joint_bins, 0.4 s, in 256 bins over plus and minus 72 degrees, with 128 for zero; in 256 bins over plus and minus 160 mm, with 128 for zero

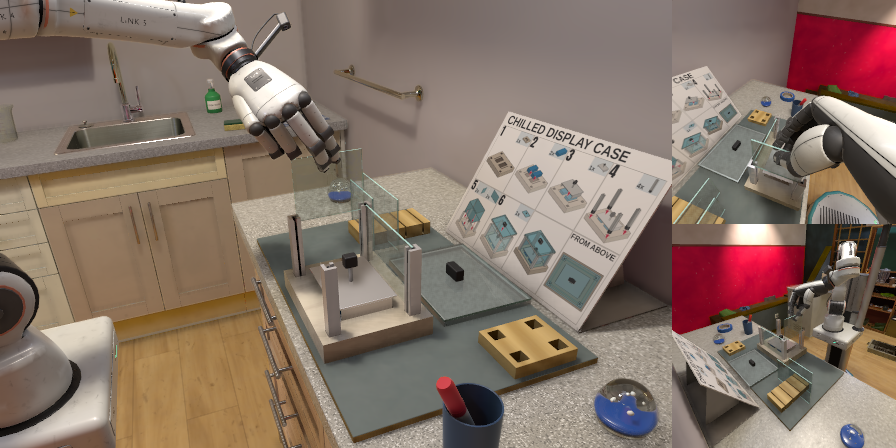R joints -27 -1 103 -79 97 107, 593 52 1170, 47 -7 -88, -1 -100 8, 0, tips 22 57 176, 34 76 177, 10 75 178, -14 61 79, -31 59 72. Torso joints 483. Base. Camera 333 -742 1430, 29 86 -42, 94 -35 -6

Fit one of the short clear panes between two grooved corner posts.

128 128 130 129 126 131 0 128 128 128 128 128 128 128 128 128 128 128 128 128 128 128 128 128 128 128
